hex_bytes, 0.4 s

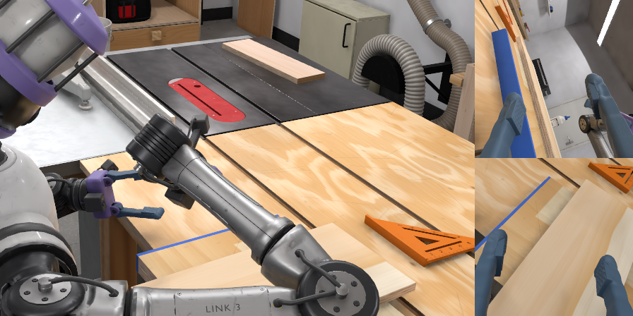R -2 581 1031, 39 71 58, 83 0 -55, 100. L -128 693 1245, 96 -19 -21, -18 -98 4, 70. Camera 784, 2 44 90, 100 -5 0

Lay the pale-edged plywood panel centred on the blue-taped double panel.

81B8367A080181980300B7FF8008018008008004C2
